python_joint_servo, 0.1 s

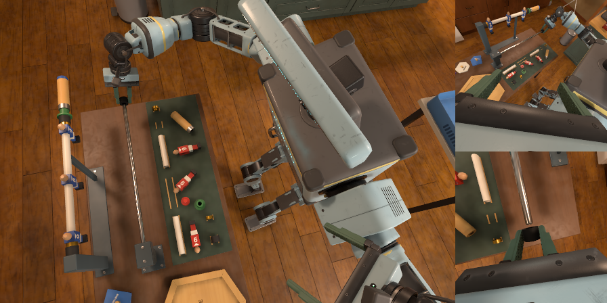R joints 75 58 -47 84 -95 81 -70, 559 -387 138, 20 33 -92, 98 -7 19, 30. L joints 55 101 27 120 -31 84 -2, 253 291 557, 37 -65 -66, -83 -55 8, 110. Torso joints 457. Base. Camera 445 239 1075, -19 -32 -93, -95 31 9
right.servo_j([1.305, 1.008, -0.829, 1.467, -1.657, 1.421, -1.225])
right.gripper.move(0.030)
left.servo_j([0.962, 1.765, 0.463, 2.092, -0.549, 1.471, -0.029])
left.gripper.move(0.110)
torso.move(0.457)
base.move(0.000, 0.000, 0.000)

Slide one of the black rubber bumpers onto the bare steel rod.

right.servo_j([1.307, 0.999, -0.832, 1.475, -1.664, 1.420, -1.210])
right.gripper.move(0.027)
